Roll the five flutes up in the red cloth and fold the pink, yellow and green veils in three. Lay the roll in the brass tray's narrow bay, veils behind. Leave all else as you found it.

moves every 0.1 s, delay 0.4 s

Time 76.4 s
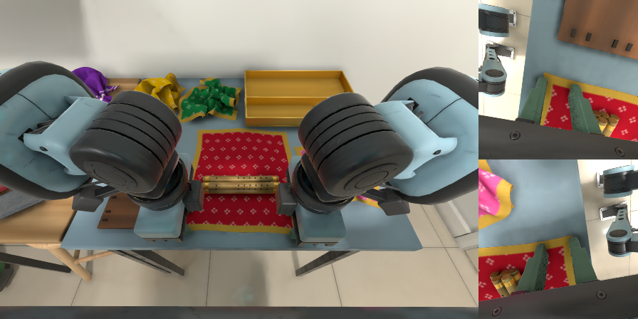C555 R523585278500600500499500400028e600541286 L476586279500600500501500600029e399537288 E500554

R500503500500500500500
R500502500 L500502501500500500509
hold
hold
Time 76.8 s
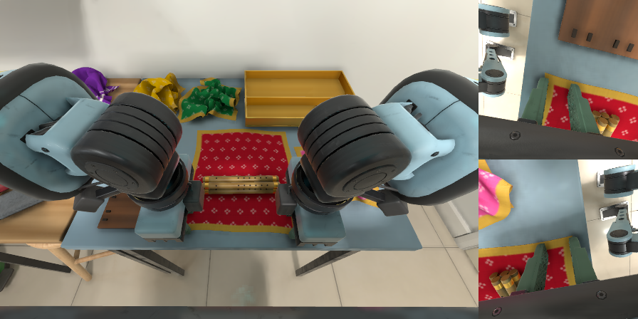C555 R523586279500600500499500400028e600541286 L476587279500600500501500600026e399538288 E500554

hold
hold
hold
R500502500500500500496 L500502500500500500497
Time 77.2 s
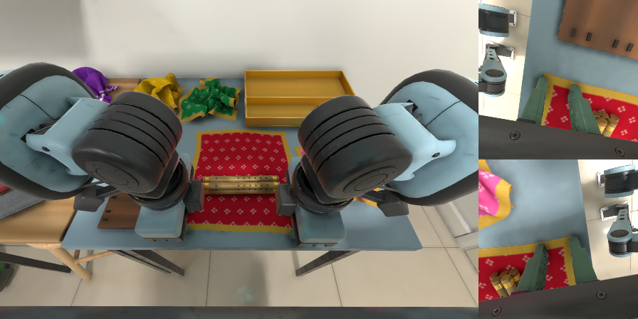C555 R523586279500600500499500400028e600541286 L476587279500600500501500600027e399538288 E500554

R500502501 L500502501
R500503502500500500496 L500502502500500500493
R500502503 L500502503
R500502503499500500495 L500502503500500500496
R500503503 L499502504
R500502503500500500496 L499502504500500500495
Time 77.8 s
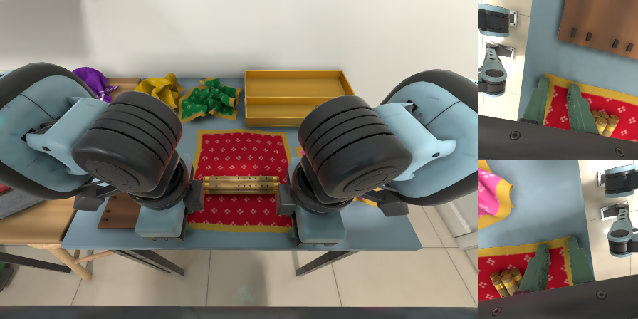C555 R523586279500600501499501400021e600541286 L476587279500600500501500600020e399538288 E500554

L500502503
R501503503500500500496 L500502503500500500496
R501502503 L500502503
R500502503500500500497 L500503503500500500497
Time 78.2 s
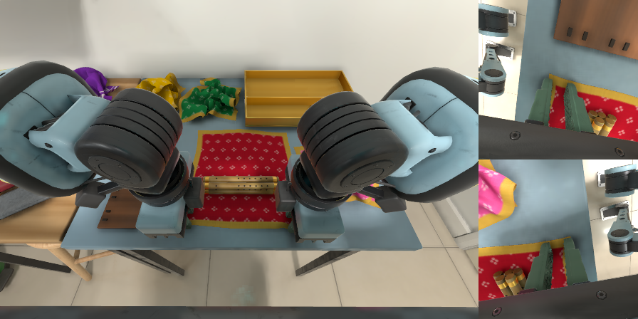C555 R523586280500600500499500400013e600541286 L475587280500600500501500600013e399538288 E500554

R500503503 L500502503
L500502503
R500502502
hold
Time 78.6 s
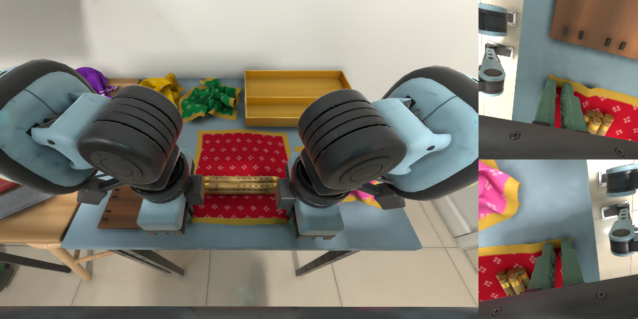C555 R523586281500600500499500400009e600541286 L476587281500600500501500600003e399538288 E500554

hold
hold
R501503501
hold
